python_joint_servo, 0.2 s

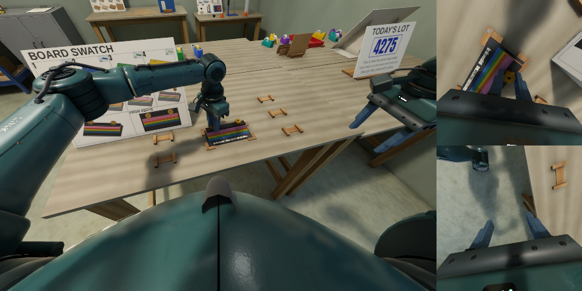R joints 136 82 -123 119 -78 99 116, 350 -371 151, 0 0 -100, 98 19 0, 70. L joints 87 13 -91 77 88 -88 -166, 506 19 32, 0 1 -100, 76 65 0, 24. Torso joints 377. Base. Head 0 52. Camera 105 0 418, 62 0 -78, 0 -100 0
right.servo_j([2.382, 1.423, -2.140, 2.079, -1.355, 1.721, 2.021])
right.gripper.move(0.070)
left.servo_j([1.520, 0.223, -1.596, 1.335, 1.533, -1.530, -2.896])
left.gripper.move(0.024)
torso.move(0.377)
base.move(0.000, 0.000, 0.000)
head.move(0.002, 0.899)

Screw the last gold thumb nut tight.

left.servo_j([1.520, 0.222, -1.596, 1.334, 1.533, -1.532, -2.900])
left.gripper.move(0.014)
